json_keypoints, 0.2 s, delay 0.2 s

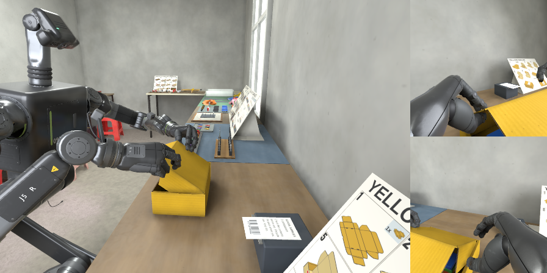R 479 -153 166, 23 65 -72, 95 3 32, 44, tips 14 14 124, 24 71 125, 8 74 125, -10 40 61, -21 40 56. L 506 90 136, 30 -76 -58, -82 10 -56, 1, tips 13 -31 124, 23 -45 124, 6 -50 125, -10 -43 56, -22 -42 51. Base. Camera 644 -730 421, -9 96 -28, 100 10 0
{"right": {"points": [451.7, -231.2, 252.8, 448.9, -153.9, 155.6, 509.5, -152.2, 176.3], "thumb": [14.3, 13.5, 124.2], "index": [23.5, 71.0, 125.1], "middle": [8.3, 74.2, 125.0], "ring": [-9.8, 39.9, 61.0], "little": [-21.5, 39.5, 55.6]}, "left": {"points": [469.7, 180.8, 205.2, 497.0, 90.7, 130.0, 514.6, 88.6, 141.9], "thumb": [13.1, -31.1, 123.8], "index": [23.0, -45.2, 123.9], "middle": [6.2, -49.7, 124.8], "ring": [-10.0, -43.0, 55.8], "little": [-22.0, -41.9, 50.7]}, "base": [0.0, 0.0, 0.000]}

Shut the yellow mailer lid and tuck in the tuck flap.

{"right": {"points": [448.3, -140.9, 307.5, 420.0, -87.0, 197.2, 496.4, -88.1, 203.8], "thumb": [14.8, 10.7, 124.3], "index": [23.8, 81.8, 125.3], "middle": [6.8, 81.9, 125.4], "ring": [-9.9, 40.5, 65.0], "little": [-21.4, 39.4, 58.8]}, "left": {"points": [471.0, 180.9, 202.9, 498.3, 91.0, 127.6, 514.9, 89.1, 138.6], "thumb": [14.2, -50.5, 117.2], "index": [22.2, -42.9, 122.8], "middle": [4.8, -37.3, 117.7], "ring": [-10.4, -42.6, 56.0], "little": [-21.3, -41.2, 51.2]}, "base": [-0.1, 0.0, -0.001]}
